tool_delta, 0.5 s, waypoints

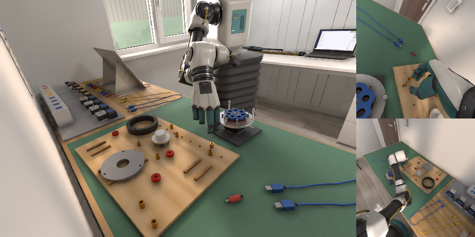R 75 297 477, 0 100 0, 0 0 -100, 22, tips 15 29 125, 23 66 125, 6 65 125, -10 40 66, -22 39 59. Base. Camera 387, -4 48 88, 100 9 0

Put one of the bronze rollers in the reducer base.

R501502510500500437499t500499500i500500500m500500500r500500500l500500500 B500500500
